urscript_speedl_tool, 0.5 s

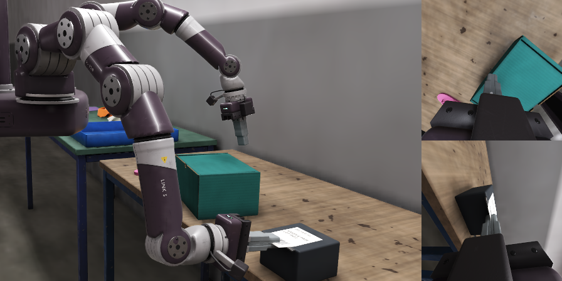R 130 345 826, 86 15 49, 13 -99 8, 0. L 104 233 1306, 21 98 -1, -71 15 -69, 0. Base. Camera 1204, 1 18 98, 100 -3 0

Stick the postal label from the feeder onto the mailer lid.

speedl(in_tool([0.002, 0.064, -0.028, 0.00, 0.00, 0.00]), a=5) # right
rq_move(255) # right
speedl(in_tool([0.001, 0.000, 0.001, 0.00, 0.00, 0.00]), a=5) # left
rq_move(255) # left
set_base([0.000, 0.000, 0.000])
